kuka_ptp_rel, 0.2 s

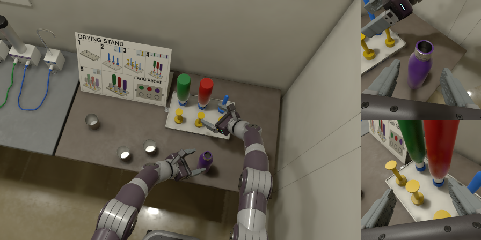R joints 1 65 15 54 82 43 60, 692 -49 957, 47 67 -58, 82 -57 0, 94. L joints -11 -12 94 65 109 35 39, 472 -17 994, 49 -65 -58, -80 -59 -1, 72. Torso joints 765. Base. Camera 154 9 2193, 37 5 -93, 19 -98 2

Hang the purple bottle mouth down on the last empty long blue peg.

L: PTP_REL {A1 -2.02, A2 5.88, A3 0.34, A4 -5.86, A5 2.66, A6 -0.91, A7 -1.18}
L: GRIP(89.6)
